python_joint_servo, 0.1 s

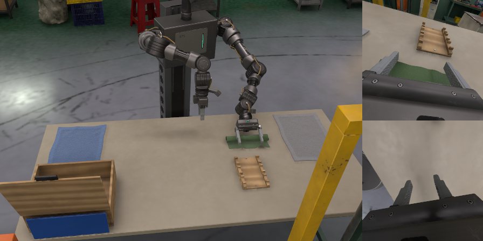R joints 114 14 -119 88 -68 14 91, 606 -159 117, 17 -5 -98, 94 -30 17, 51. L joints 65 11 -81 62 -1 -33 -106, 816 29 41, 89 -29 -35, -31 -95 0, 109. Torso joints 641. Base. Camera 1887 -866 1259, -71 32 -63, 41 91 1
right.servo_j([1.982, 0.243, -2.078, 1.538, -1.186, 0.236, 1.582])
right.gripper.move(0.051)
left.servo_j([1.130, 0.198, -1.406, 1.079, -0.013, -0.582, -1.843])
left.gripper.move(0.109)
torso.move(0.641)
base.move(0.000, 0.000, 0.000)

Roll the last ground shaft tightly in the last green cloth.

right.servo_j([1.982, 0.243, -2.078, 1.539, -1.185, 0.235, 1.582])
left.servo_j([1.114, 0.250, -1.424, 1.197, 0.041, -0.639, -1.859])
base.move(0.000, 0.000, 0.001)
